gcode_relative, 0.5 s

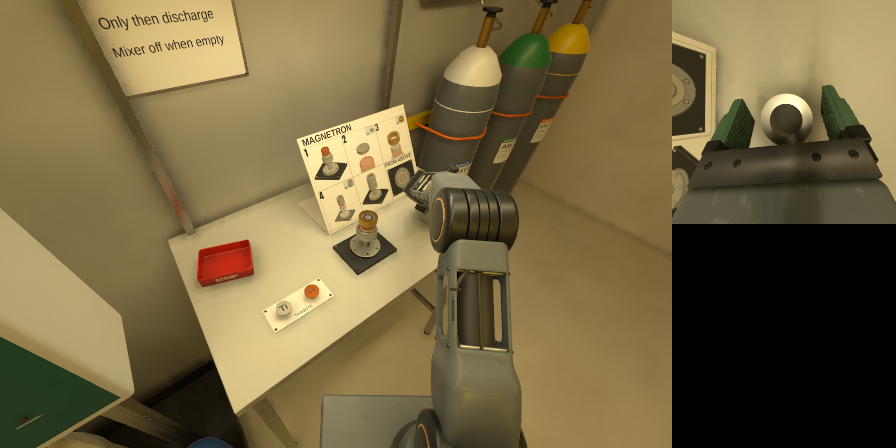R 706 -137 61, 52 -47 -72, -69 -72 -3, 80. Base. Head 1 44. Camera 22 167 637, 71 1 -70, 1 -100 0

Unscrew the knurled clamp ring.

G91 G1 X-13.8 Y20.7 Z66.7 A31.9 B-2.1 C-41.0 S79.8
